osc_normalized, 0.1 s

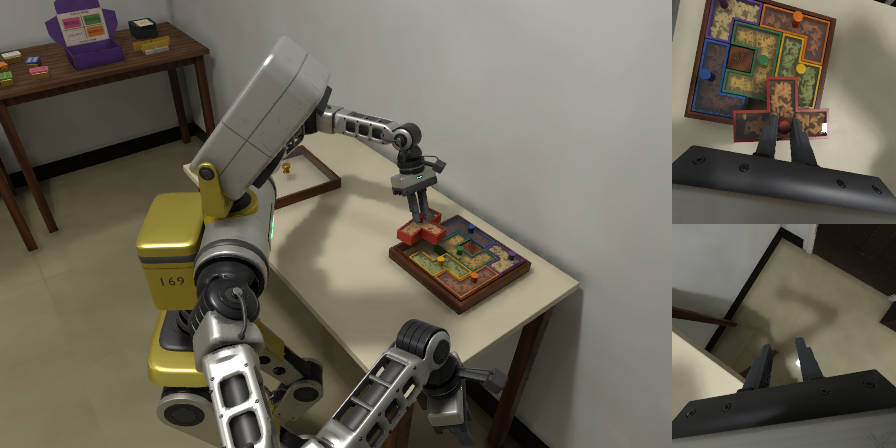R 430 -330 148, 40 -8 -91, -20 -98 0, 33. L 464 278 121, 20 -33 -92, -85 -53 1, 18. Base. Camera 208 -778 917, 3 79 -61, 100 -4 -1

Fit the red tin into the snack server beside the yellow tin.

[0.000, 0.000, 0.000, 0.000, 0.000, 0.000, 0.41, 0.019, -0.012, -0.042, 0.006, -0.005, -0.091, 1.00, 0.000, 0.000, 0.000]
